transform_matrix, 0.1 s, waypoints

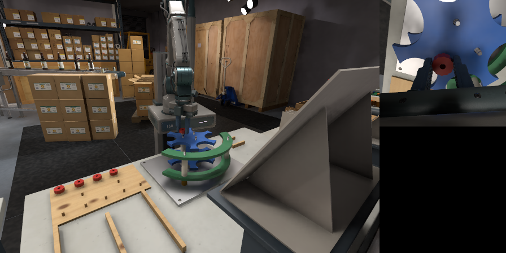R 393 -74 164, 0 0 -100, 78 63 0, 31. Base. Camera 1098 -338 470, -86 36 -36, 38 93 2
matrix: -0.628 0.778 -0.001 0.393 0.778 0.628 0.002 -0.074 0.002 0.001 -1.000 0.164; gripper: 0.031
base: 0.000 0.000 0.000

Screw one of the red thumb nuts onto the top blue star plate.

matrix: -0.623 0.782 0.002 0.393 0.782 0.623 0.001 -0.074 0.000 0.002 -1.000 0.159; gripper: 0.000
